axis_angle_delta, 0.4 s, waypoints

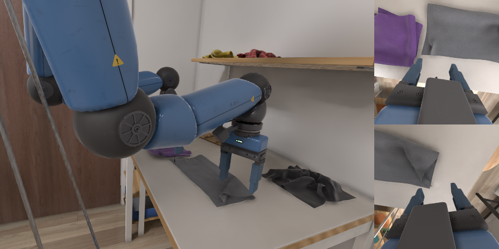R 472 -84 78, 0 0 -100, 42 -91 0, 70. L 407 182 77, 17 0 -99, 0 -100 0, 70. Base. Camera 134 -460 336, 43 87 -25, 90 -42 8

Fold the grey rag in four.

right position: 2.1 1.4 0.4; rotation: -0.02 -0.03 1.00 27.6
left position: 0.5 -1.7 0.0; rotation: 0.07 -0.68 0.73 2.1
base: 0.0 0.0 0.0
